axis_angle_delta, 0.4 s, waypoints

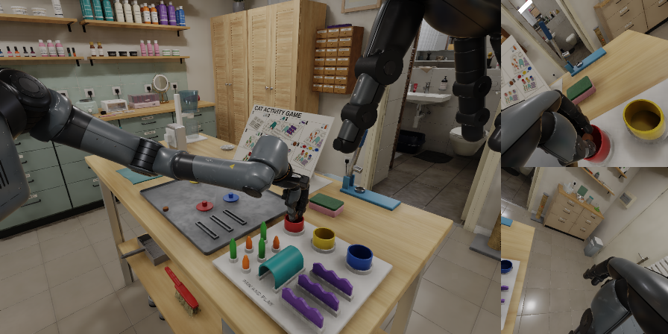R 649 -169 1264, 0 -1 -100, 100 0 0, 96, tips 17 -13 122, 29 106 123, 6 107 125, -18 107 121. L 686 249 930, 0 -1 -100, -72 -70 0, 11, tips 16 -32 124, 25 -59 125, 6 -61 125, -13 -41 58. Camera 493 -353 1319, 11 92 -38, 99 -12 -1

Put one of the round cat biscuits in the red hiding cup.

right position: 0.0 0.0 0.0; rotation: 0.18 -0.54 -0.82 0.1
left position: 0.0 0.0 0.0; gripper: 1.9; thumb: 0.0 0.3 0.0; index: 0.0 -0.5 0.0; middle: 0.0 -0.4 0.0; ring: 0.0 0.0 0.2
